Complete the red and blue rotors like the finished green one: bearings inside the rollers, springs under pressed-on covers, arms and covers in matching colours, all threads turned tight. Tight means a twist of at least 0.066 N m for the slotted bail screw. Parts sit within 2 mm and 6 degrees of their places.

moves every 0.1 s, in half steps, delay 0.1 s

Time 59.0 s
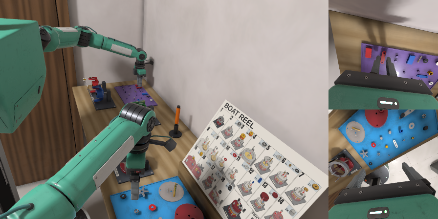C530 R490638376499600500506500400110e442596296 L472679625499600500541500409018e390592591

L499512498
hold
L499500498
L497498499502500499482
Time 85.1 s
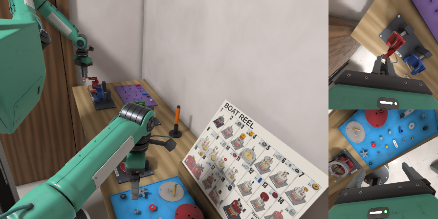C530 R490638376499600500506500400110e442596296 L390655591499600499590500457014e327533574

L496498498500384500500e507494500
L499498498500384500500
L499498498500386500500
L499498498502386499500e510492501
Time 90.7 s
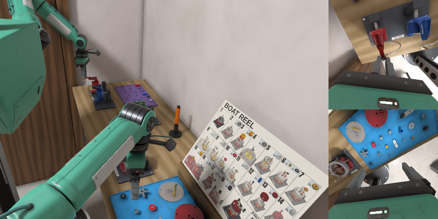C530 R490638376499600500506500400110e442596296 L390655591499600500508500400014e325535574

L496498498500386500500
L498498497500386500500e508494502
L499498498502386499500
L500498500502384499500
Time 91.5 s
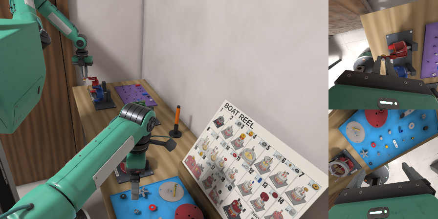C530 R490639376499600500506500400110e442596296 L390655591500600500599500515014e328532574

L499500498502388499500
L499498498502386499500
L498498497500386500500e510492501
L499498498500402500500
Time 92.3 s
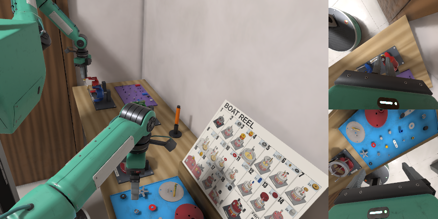C530 R490639376499600500506500400110e442596296 L390655591499600500540501592008e331530575

L499498498500614500500
L499498498499614498500
L497498499499612498500
L497498499500614500500
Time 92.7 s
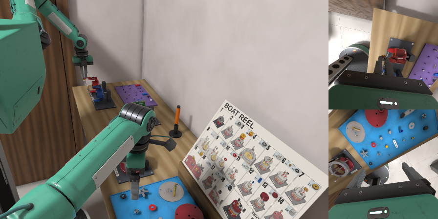C530 R490638376499600500506500400110e442596296 L390655591500600500594500534008e328532574

L497498499501614502500e492512502
L497498499501612502500
L496498498500612500500
L496498498500614500500
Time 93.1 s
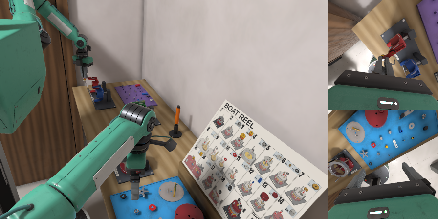C530 R490638376499600500506500400110e442596296 L390655591500600500589500455008e326534574

L496498498500614500500e494510501
L496498498501614502500
L496498500501614502500
L496498500501614502500e494510501
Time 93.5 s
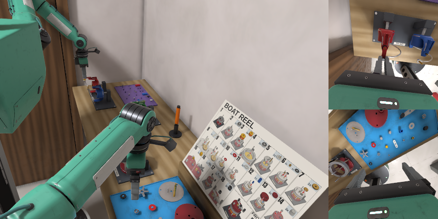C530 R490638376499600500506500400110e442596296 L390655591500600500528500404008e325535574

L496498500501614502500
L496498500500614500500
L496498500500614500500
L496498500501612502500e496508500
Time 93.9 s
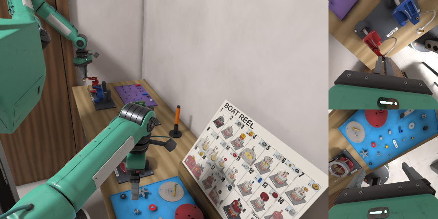C530 R490639376499600500506500400110e442596296 L390655591500600500449500414008e324536574

L496498500501614502500
L496498500500614500500
L497498502500614500500
L497498502500614500500e494508501
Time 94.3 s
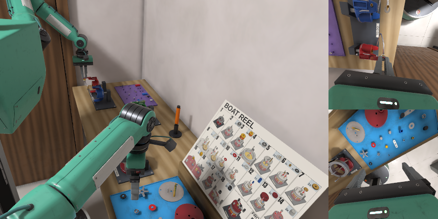C530 R490639376499600500506500400110e442596296 L390655590500600499402500478008e323537574

L497498502502614499500
L497498502502614499500
L497498502502612499500
L498498501501606502500e498504501
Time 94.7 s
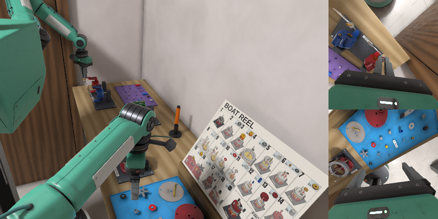C530 R490638376499600500506500400110e442596296 L390655591500600499417500556008e322538574

L498498501501568502500
L498498501500526500500
hold
hold
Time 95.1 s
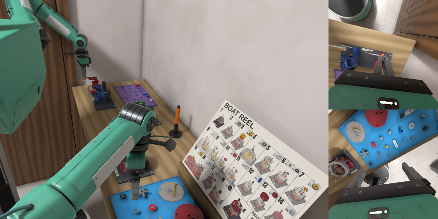C530 R490638376499600500506500400110e442596296 L390655591499600499455500589008e321539574

L498498501502454499510
L498498501502408499506
L497498499500386500500e505494501
L499498498500384500500
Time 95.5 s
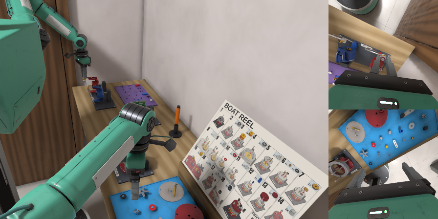C530 R490638376499600500506500400110e442596296 L390655591500600500431500572018e322538574

L499498498500386500500e501500502
L499498498500386500500
L497498499500386500500
L497498499500386500500e505496501
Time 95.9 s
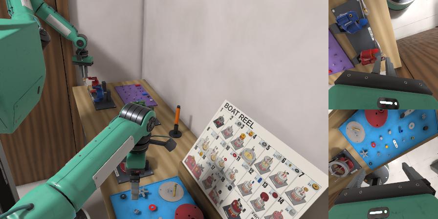C530 R490639376499600500506500400110e442596296 L390655591500600499400500498014e322538574

L498498497501386502500
L499498498501388502500e504498502
L499498498502386499500
L499498498502386499500
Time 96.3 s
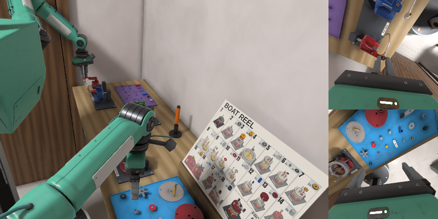C530 R490639376499600500506500400110e442596296 L390655591499600500433499426014e324537574

L497498499500386500500
L499498498500388500500e504500502
L499498498500386500500
L498498497500386500500
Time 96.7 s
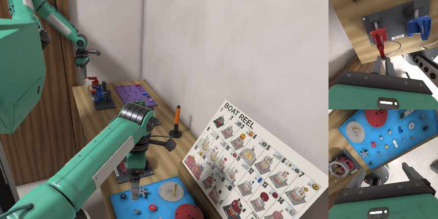C530 R490639376499600500506500400110e442596296 L390655591499600500509500400014e325535574

L497498499502386499500
L497498499502386499500e507494500
L499498498502386499500
L499498498499386498500
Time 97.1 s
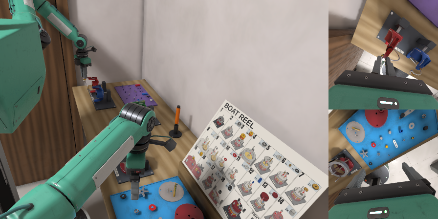C530 R490639376499600500506500400110e442596296 L390655591499600500579501438014e326534574

L499498498499386498500e507496500
L497498499500386500500
L499498498500386500500
L499498498502386499500e508494502
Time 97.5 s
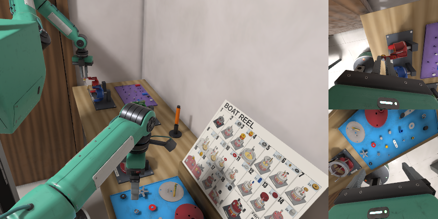C530 R490639376499600499506500400110e442596296 L390655591499600500599501515014e328532574

L497498499502386499500
L497498499500386500500
L497498499500386500500
L499498498500402500500e510494501
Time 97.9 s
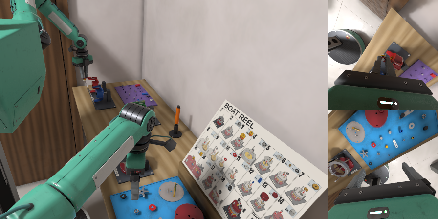C530 R490638376499600500506500400110e442596296 L390655591499600500556501583014e330530575

L499498498502480499500
L499498498500562500486
L496498498500606500500
L497498499500614500500e487514501
